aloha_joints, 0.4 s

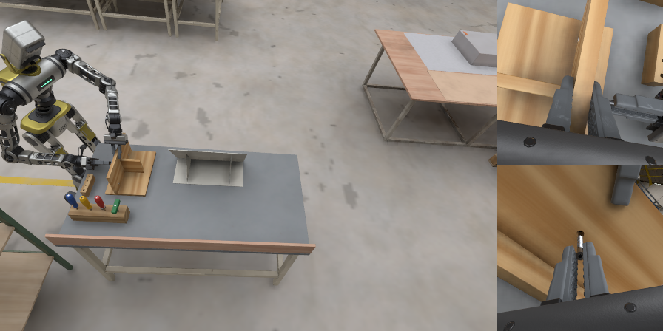R joints -9 21 -15 103 -165 -1 -53, 498 -171 86, 95 32 -1, 19 -54 82, 8. L joints 75 -5 -76 49 -98 59 -23, 566 -150 157, 18 -54 -82, -95 -32 0, 16. Torso joints 422. Base. Camera 1452 -892 1437, -12 60 -79, 94 31 10
[1.317, -0.082, -1.328, 0.863, -1.711, 1.028, -0.397, 0.14, -0.151, 0.365, -0.267, 1.790, -2.879, -0.025, -0.917, 0.08, 0.422, 0.000, 0.000, 0.000]

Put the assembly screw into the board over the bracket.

[1.297, -0.088, -1.337, 0.852, -1.718, 1.010, -0.406, 0.00, -0.083, 0.345, -0.286, 1.738, -2.874, -0.010, -0.922, 0.05, 0.421, 0.000, 0.000, -0.001]
